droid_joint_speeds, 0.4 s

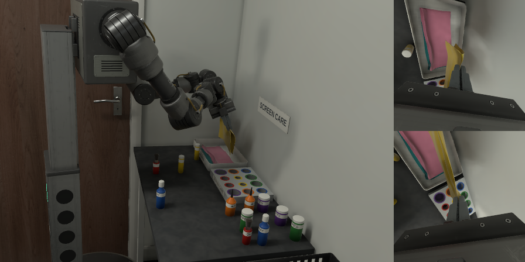R joints 35 -4 -50 77 10 -93 -35, 603 -17 233, 42 -13 -90, 86 -27 44, 2. L joints 26 -7 -5 83 2 -84 78, 652 147 233, 42 -12 -90, 86 -27 43, 2. Torso joints 942. Base. Camera -199 -1428 797, 39 85 -34, 92 -39 7

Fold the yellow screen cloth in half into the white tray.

[-0.02, 0.01, 0.02, 0.02, 0.00, 0.01, -0.01, 0.99, 0.01, 0.00, -0.02, 0.00, 0.01, 0.00, 0.01, 1.00, 0.000, 0.000, 0.000, 0.363]
